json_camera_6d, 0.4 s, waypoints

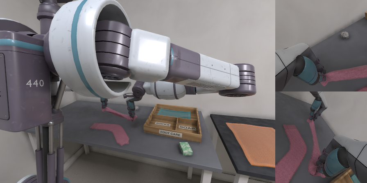R -40 161 904, 4 96 29, -40 -25 88, 0, tips 21 47 153, 31 61 154, 6 62 154. L -280 119 1076, 3 96 29, -17 29 -94, 0, tips 21 -45 155, 30 -62 155, 6 -61 154. Base. Camera 558, -4 -96 -29
{"right": {"position": [-0.040, 0.161, 0.904], "rotation": [-0.915, 0.154, -0.373, -0.402, -0.251, 0.881], "gripper": 0.000, "thumb": [0.021, 0.047, 0.153], "index": [0.031, 0.061, 0.154], "middle": [0.006, 0.062, 0.154]}, "left": {"position": [-0.280, 0.119, 1.076], "rotation": [0.985, 0.017, -0.170, -0.168, 0.294, -0.941], "gripper": 0.000, "thumb": [0.021, -0.045, 0.155], "index": [0.030, -0.062, 0.155], "middle": [0.006, -0.061, 0.154]}, "base": [0.000, 0.000, 0.000]}

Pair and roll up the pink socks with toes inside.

{"right": {"position": [-0.084, 0.253, 0.870], "rotation": [-0.915, 0.156, -0.372, -0.401, -0.252, 0.881], "gripper": 0.000, "thumb": [0.023, 0.068, 0.146], "index": [0.029, 0.048, 0.149], "middle": [0.007, 0.056, 0.152]}, "left": {"position": [-0.323, 0.211, 1.042], "rotation": [0.985, 0.010, -0.172, -0.167, 0.294, -0.941], "gripper": 0.000, "thumb": [0.023, -0.071, 0.146], "index": [0.029, -0.049, 0.149], "middle": [0.007, -0.056, 0.151]}, "base": [0.000, 0.000, 0.000]}
